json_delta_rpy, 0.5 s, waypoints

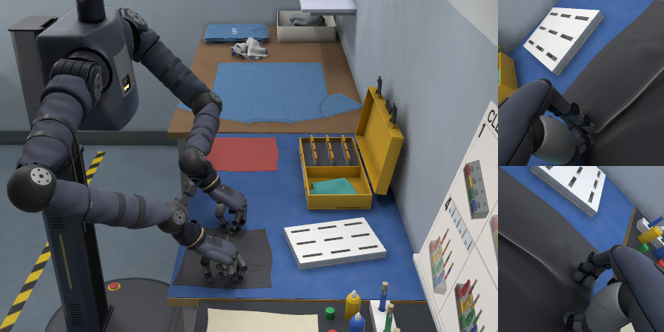R 417 -371 18, 3 0 -100, 98 19 3, 42, tips 15 18 125, 24 76 125, 6 75 126, -10 40 66, -22 39 60. L 419 -167 14, 0 0 -100, -100 9 0, 0, tips 15 -33 124, 24 -46 124, 6 -46 125, -10 -43 56, -22 -42 51. Base. Camera 583 -1496 946, -8 87 -48, 100 8 -1

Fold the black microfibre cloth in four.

{"right": {"position": {"x": 0.9, "y": -1.0, "z": -6.8}, "thumb": {"thumb_x": 0.8, "thumb_y": -0.6, "thumb_z": -0.2}, "index": {"index_x": 0.0, "index_y": 0.1, "index_z": 0.0}, "middle": {"middle_x": 0.0, "middle_y": 0.1, "middle_z": 0.0}, "ring": {"ring_x": 0.0, "ring_y": 0.0, "ring_z": -0.2}, "little": {"little_x": 0.2, "little_y": 0.0, "little_z": 0.1}}, "left": {"position": {"x": 0.4, "y": 0.1, "z": -1.1}, "thumb": {"thumb_x": 4.0, "thumb_y": -30.9, "thumb_z": -13.2}, "index": {"index_x": -5.9, "index_y": 14.0, "index_z": -7.0}, "middle": {"middle_x": -1.1, "middle_y": 13.1, "middle_z": -7.8}, "ring": {"ring_x": 0.3, "ring_y": 0.3, "ring_z": 0.0}, "little": {"little_x": 0.7, "little_y": 0.8, "little_z": 0.6}}}
